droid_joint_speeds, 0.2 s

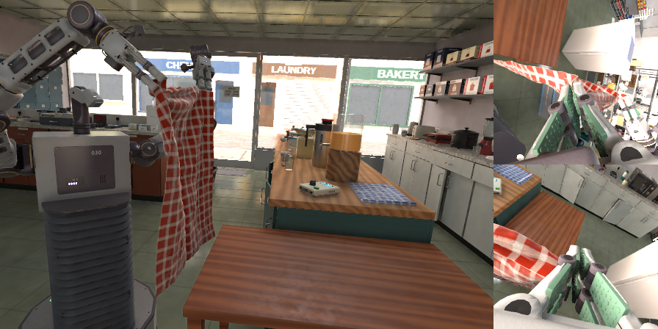R joints 121 7 -66 56 -86 77 0, 640 121 1335, 54 58 -61, 80 -58 15, 3. L joints 30 112 31 104 125 -89 115, 375 393 1336, 73 -24 -64, 66 2 75, 3. Torso joints 158. Camera 1437 -129 1295, -80 56 -21, 56 83 5

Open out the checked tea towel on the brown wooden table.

[0.00, 0.00, 0.00, 0.00, 0.00, 0.00, 0.00, 1.00, 0.00, 0.00, 0.00, 0.00, 0.00, 0.00, 0.00, 1.00, 0.000]
